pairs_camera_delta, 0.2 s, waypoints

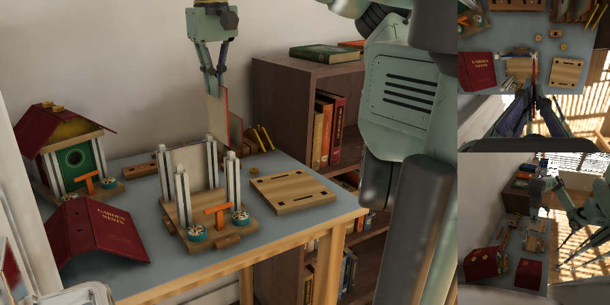R -26 -130 679, 4 91 41, 89 -22 40, 3. Base. Camera 432, -4 -91 -41

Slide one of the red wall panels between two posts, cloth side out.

position x=+0 y=+9 z=+0 rotation rx=-0.3 ry=-0.1 rz=+0.3 grip=-3 | base forward=+0 left=+0 turn_left=+0.0
